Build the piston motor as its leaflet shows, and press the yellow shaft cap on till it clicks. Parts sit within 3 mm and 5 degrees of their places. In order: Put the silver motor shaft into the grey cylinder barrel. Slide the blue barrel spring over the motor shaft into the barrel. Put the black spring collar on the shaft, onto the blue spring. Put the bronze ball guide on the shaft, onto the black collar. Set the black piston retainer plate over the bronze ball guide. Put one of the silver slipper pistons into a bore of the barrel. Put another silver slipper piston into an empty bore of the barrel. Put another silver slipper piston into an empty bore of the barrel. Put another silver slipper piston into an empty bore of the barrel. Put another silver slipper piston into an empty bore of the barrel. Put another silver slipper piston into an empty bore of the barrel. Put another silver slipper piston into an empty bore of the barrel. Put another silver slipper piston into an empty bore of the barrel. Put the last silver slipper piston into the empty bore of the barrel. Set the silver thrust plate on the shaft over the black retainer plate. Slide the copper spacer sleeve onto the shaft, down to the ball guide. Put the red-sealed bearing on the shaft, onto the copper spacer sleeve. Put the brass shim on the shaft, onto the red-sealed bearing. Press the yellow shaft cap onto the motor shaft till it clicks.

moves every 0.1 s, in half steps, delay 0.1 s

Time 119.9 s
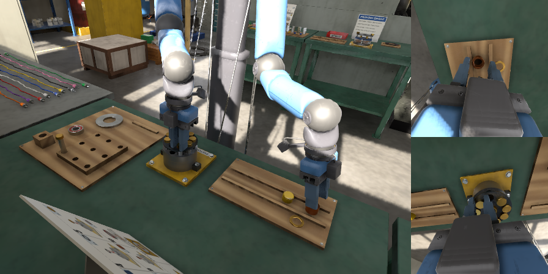C534 R485611396500600500415500552021e470546475 L577624361517597481426500433044e553567451

hold
hold
hold
hold
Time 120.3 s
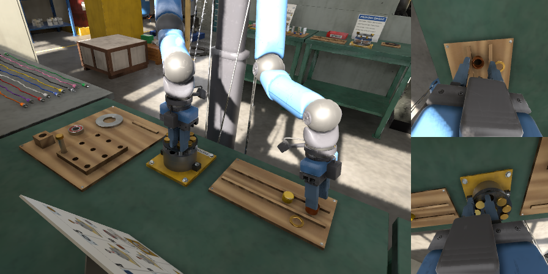C534 R485611396500600500415499552026e471545475 L577624361517597481426500433044e553567451

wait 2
R500482500
R496468502
R479470505
R458482507
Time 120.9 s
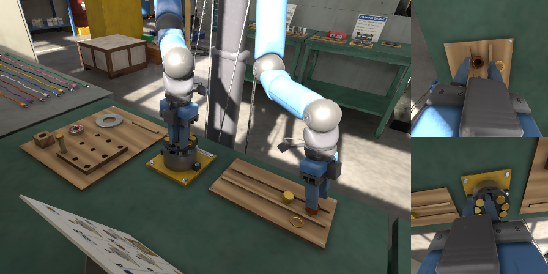C534 R485608396500600500415500552026e470546475 L577624360517597481426500433044e553567451

R430498508
R406510510500500500508
R393510512
R390506512500502500500
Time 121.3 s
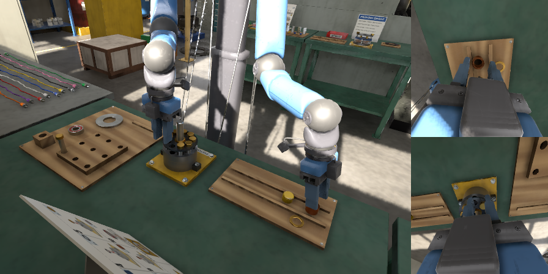C534 R470606398500600500415500552026e464549478 L577624361517597481426500433044e553567451

R392504514
R392504514
R393504512
R393504512500502500500
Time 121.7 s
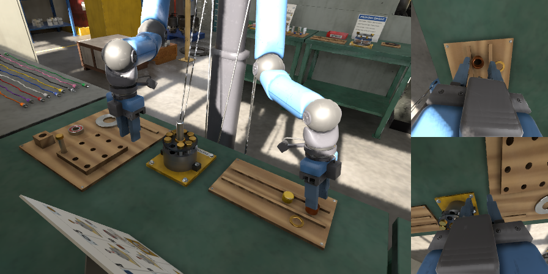C534 R446608402500600500415500553034e453552481 L577624361517597481426500433044e553567451

R390504512
R390504512
R390502512
R391502511500502500500
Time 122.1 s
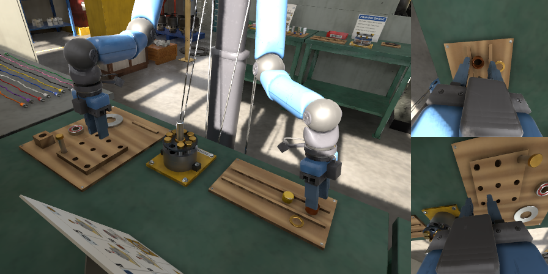C534 R422609405500600500415500553034e443551482 L577624361517597481426500433044e553567451

R396504512
R401504512500502503500
R424504508
R452504504
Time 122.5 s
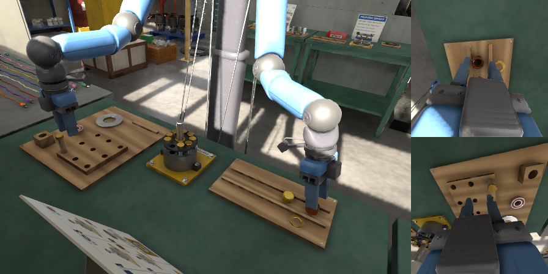C534 R399610408500600500416500554034e432546480 L577624361517597481426500433044e553567451

R477502504
R496500502500500500500
hold
hold
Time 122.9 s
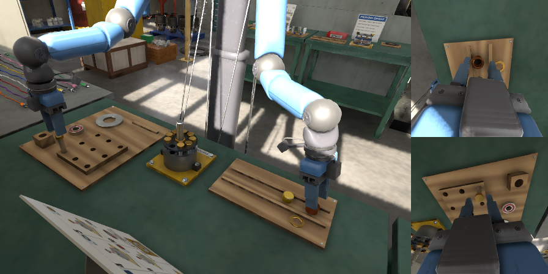C534 R392610408500600500416500555034e429544479 L577624361517597481426500433044e553567451

hold
hold
R499508501
R499518501
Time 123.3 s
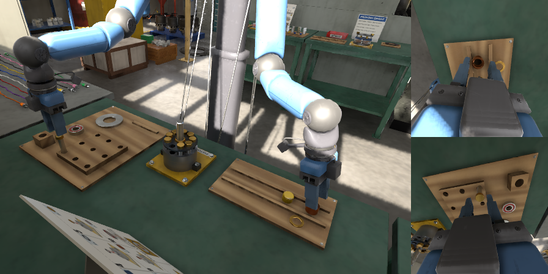C534 R393610408500600500416500555034e429544479 L577624361517597481426500433044e553567451

R500522500
R501520501
hold
R500502500
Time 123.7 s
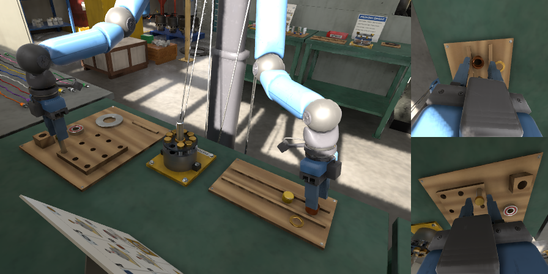C534 R393615409500600500416500555034e429543479 L577624360517597481426500433044e553567451

R500500500500500500466
hold
hold
hold
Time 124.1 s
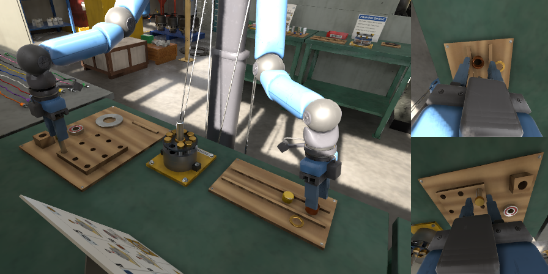C534 R393615409500600500416500555026e428543479 L577624361517597481426500433044e553567451

hold
hold
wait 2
R500484500
R500466500
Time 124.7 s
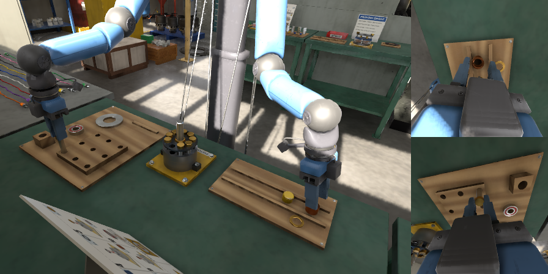C534 R393615409500600500416500555021e429543479 L577624361517597481426500433044e553567451

R500446500
R506432500
R528436499
R555450497
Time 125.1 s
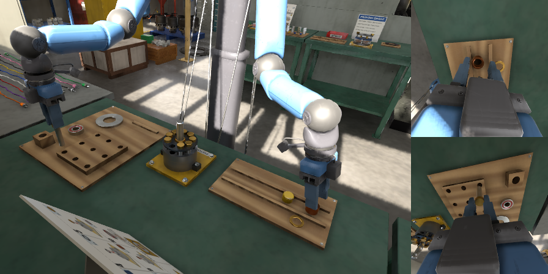C534 R394602408500600500416500555021e429545480 L577624361517597481426500433044e553567451

R579464494
R593474491
R602484491
R602486491
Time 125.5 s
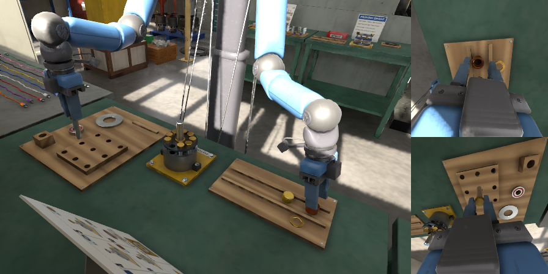C534 R409596407500600500416500555021e437548481 L577624361517597481426500433044e553567451

R600488492
R597488492
R600488492
R600488492
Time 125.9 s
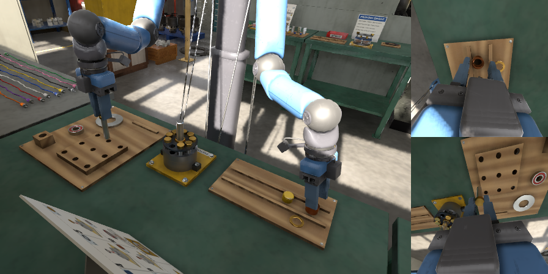C534 R433593404500600500416500555021e447551481 L577624361517597481426500433044e553567451

R600488492
R602486491
R602486491
R600488492
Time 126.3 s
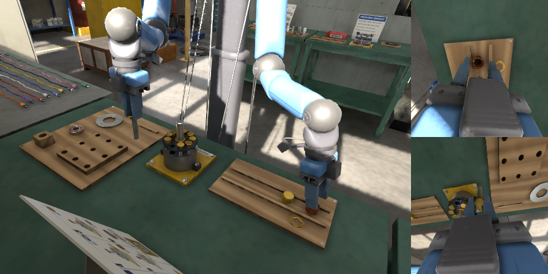C534 R456590402500600500416500555021e456551480 L577624361517597481426500433044e553567451

R596492494
R588494494
R566498493
R541502497
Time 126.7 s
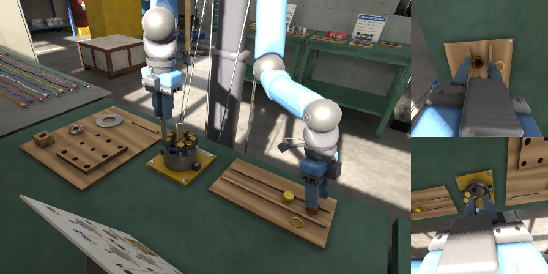C534 R476589400500600501416499555021e465549477 L577624361517597481426500433044e553567451

R517502499
R506500500
hold
hold
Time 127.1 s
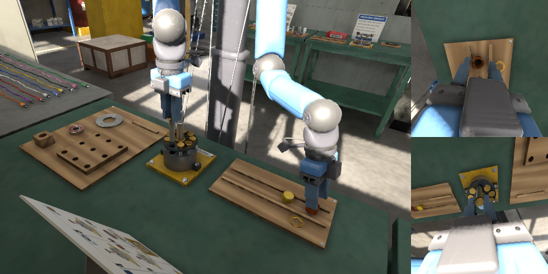C534 R480590400500600500416500555021e468548477 L577624361517597481426500433044e553567451

R499512501
R499524501
R499528501
R500528500
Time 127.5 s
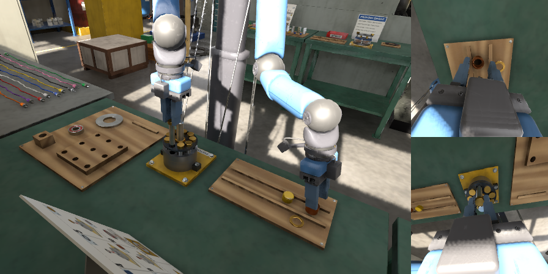C534 R480593400500600500416500555021e468548477 L577624361517597481426500433044e553567451

R500530500
R499528501
R499528501
R500530500
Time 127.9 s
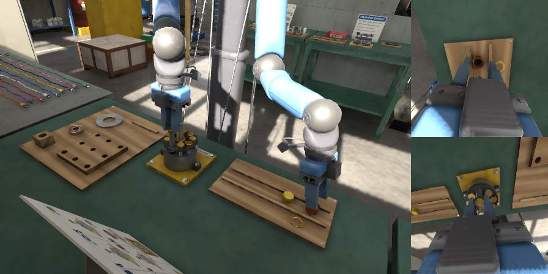C534 R479600400500600500416500555021e468549478 L577624360517597481426500433044e553567451

R500534500
R500538500
R500534500
R500522500
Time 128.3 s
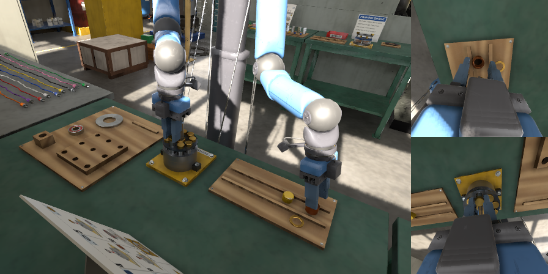C534 R480607400500600500416500555021e468549478 L577624361517597481426500433044e553567451

R500512500
hold
hold
hold
R500500500499500501510
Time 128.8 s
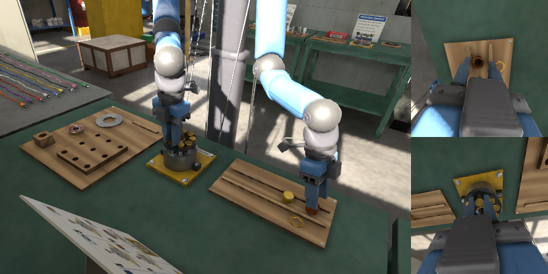C534 R480609400500600500416500555021e468549478 L577624361517597481426500433044e553567451

R500500500500500500505
R500500500500500500500
hold
R500500500
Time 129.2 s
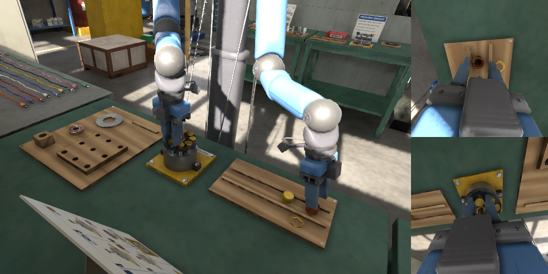C534 R480609400500600500416500555026e468549479 L577624361517597481426500433044e553567451

hold
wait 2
R500490500
R497480503
R486484509
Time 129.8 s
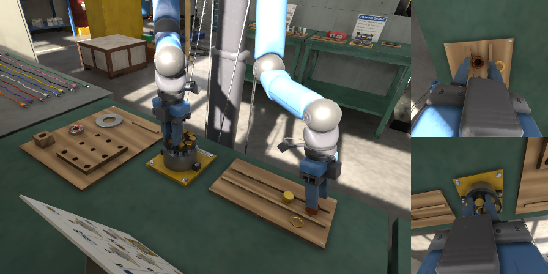C534 R480608400500600500416500555026e468550479 L577624361517597481426500433044e553567451

R478496515
R482508513
R490516507
R496520502
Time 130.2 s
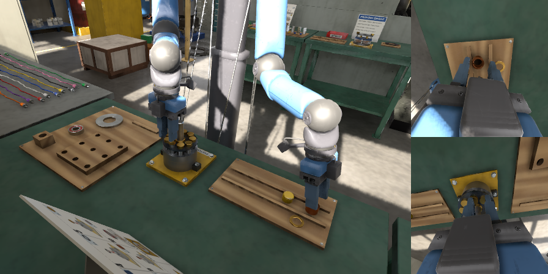C534 R476607402500600500416500555026e466552481 L577624361517597481426500433044e553567451

R499520501
hold
R499508501500500500500
hold
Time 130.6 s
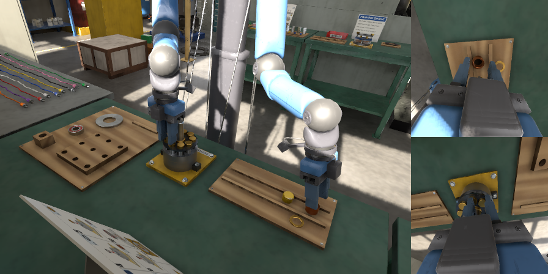C534 R476610402500600500416500555026e466552481 L577624361517597481426500433044e553567451

hold
R499490501
R497476503
R488474510
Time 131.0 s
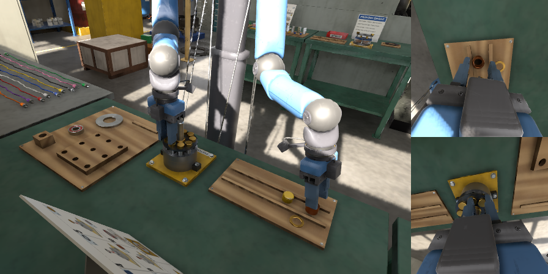C534 R476609402500600500416500555026e466552482 L577624361517597481426500433044e553567451

R473484524
R452500543
R434512562500500500515
R423518571
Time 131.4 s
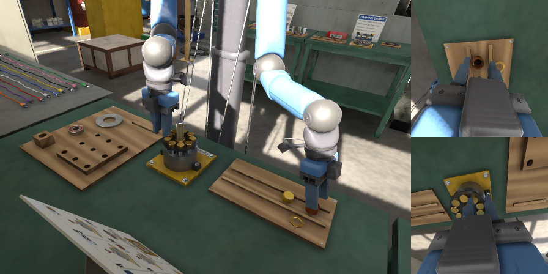C534 R470606407500600500416500555026e463556487 L577624360517597481426500433044e553567451

R420522571
R422524569
R420524571
R422526572
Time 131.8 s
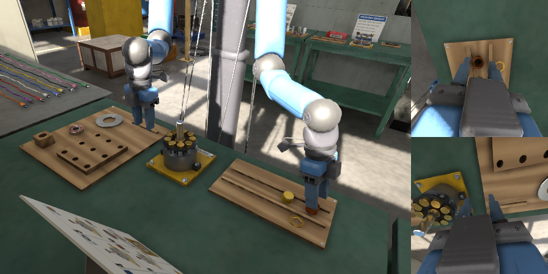C534 R453610423500600499416501555041e457565502 L577624361517597481426500433044e553567451

R423526571
R422526569
R420524571
R420526571
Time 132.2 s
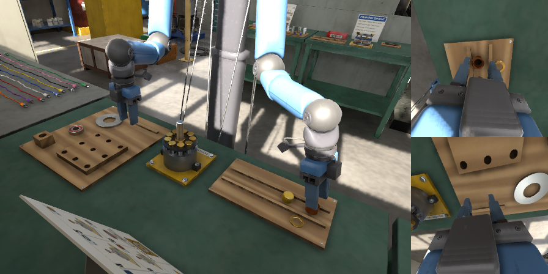C534 R436616439500600500416501554041e454569516 L577624361517597481426500433044e553567451

R422526569
R422524569
R423524571
R423526568
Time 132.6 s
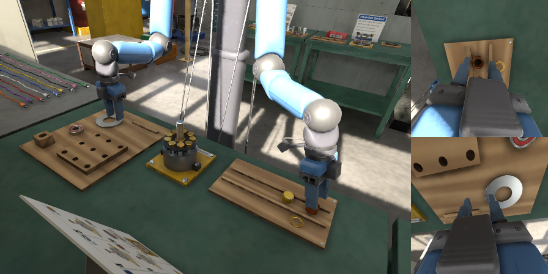C534 R419622455501600500416501554041e453571527 L577624361517597481426500433044e553567451

R427524563
R445520550
R466516531
R483508512
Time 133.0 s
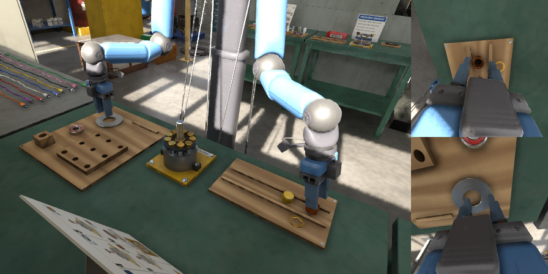C534 R405626468501600499416501555041e454571531 L577624361517597481426500433044e553567451

hold
R500498500
hold
R500502500
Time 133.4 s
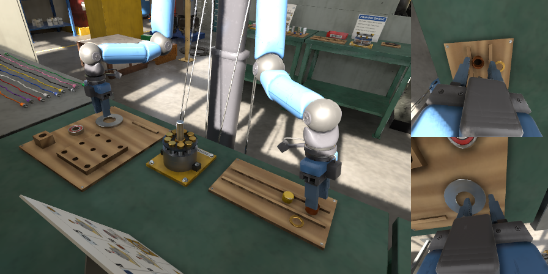C534 R402628470500600500416500554041e454571532 L577624361517597481426500433044e553567451

R500510500
R500518500
R500524500
R500522500
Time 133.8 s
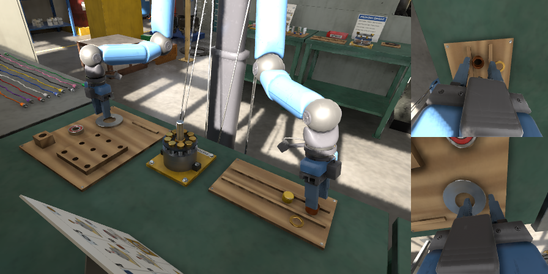C534 R402629470500600500416500555041e454571532 L577624361517597481426500433044e553567451

R500512500
hold
hold
R500500500500500500460
hold
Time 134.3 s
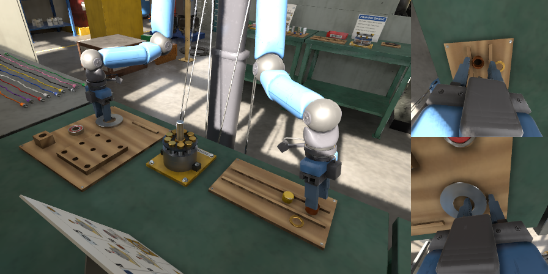C534 R402633470500600500416500555041e454571532 L577624361517597481426500433044e553567451

hold
hold
hold
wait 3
R500484500
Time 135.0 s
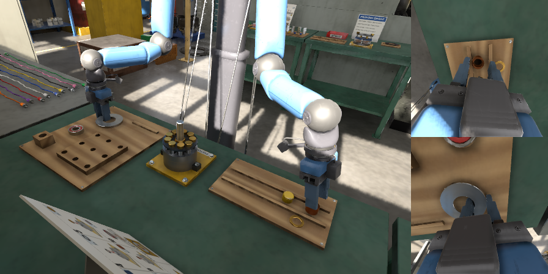C534 R402633470500600500416500555032e454571531 L577624361517597481426500433044e553567451

R503468497
R518452487
R535442475
R552442461
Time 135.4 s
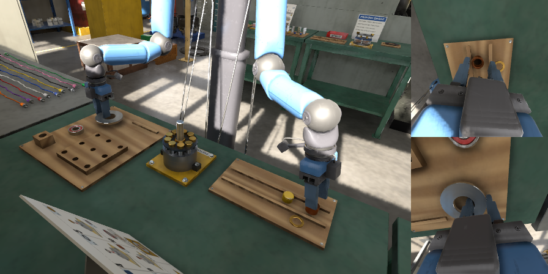C534 R403627469500600500416500554032e454571531 L576624360517597481426500433044e553567451

R568448451
R576454445
R576458442
R577460441
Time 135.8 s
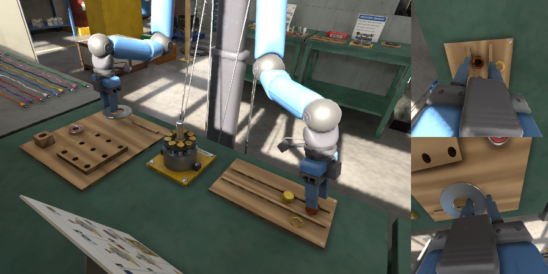C534 R417616459499600500416499554032e454571529 L577624361517597481426500433044e553567451

R579460442
R577460444
R577458444
R577458441496500499500
